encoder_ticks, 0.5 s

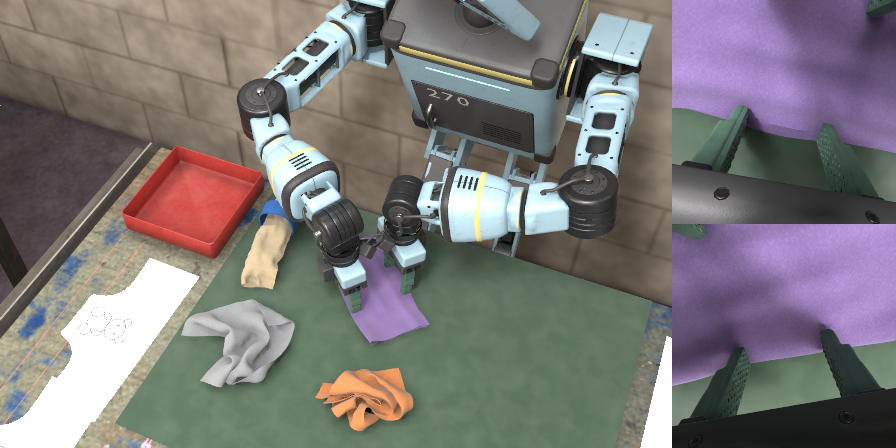R joints 113 19 -91 77 90 -85 -80, 564 -73 868, -5 4 -100, 66 75 0, 64. L joints 119 13 -100 93 89 -79 40, 484 -3 868, 3 -3 -100, -65 -76 0, 62. Torso joints 394. Base. Camera 1405 362 2158, -58 -31 -75, -44 90 -3
3333,2259,1010,2927,3069,1075,1139,64,3399,2194,915,3108,3058,1152,2503,62,394,0,0,2048

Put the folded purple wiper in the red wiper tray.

3332,2259,1009,2927,3068,1077,1139,61,3397,2193,915,3105,3059,1152,2501,51,394,0,0,2048
